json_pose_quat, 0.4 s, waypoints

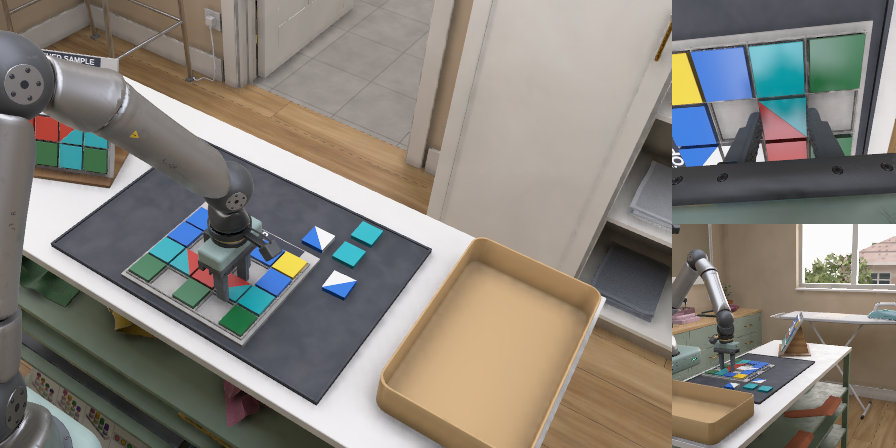R 468 -48 893, 0 0 -100, -100 1 0, 45. Base. Camera -135 -557 1818, 63 33 -70, 53 -85 7
{"arm": {"position": [0.468, -0.048, 0.893], "rotation": [0.001, -0.704, 0.710, -0.001], "gripper": 0.045}, "base": [0.000, 0.000, 0.000]}

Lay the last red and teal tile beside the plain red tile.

{"arm": {"gripper": 0.060}}
